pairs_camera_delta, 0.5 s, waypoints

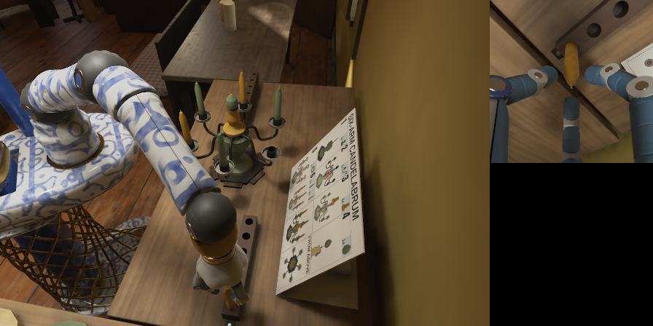R -36 251 653, 5 68 73, 98 -17 8, 32, tips 0 -24 146, 21 11 147, -21 12 147. Base. Camera 1551, -5 -69 -72

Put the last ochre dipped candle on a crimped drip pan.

position x=+2 y=+33 z=+36 rotation rx=+0.1 ry=+0.0 rz=+0.1 grip=-1 thumb thumb_x=+0 thumb_y=+0 thumb_z=+0 index index_x=+0 index_y=+0 index_z=+0 middle middle_x=-1 middle_y=+0 middle_z=+0
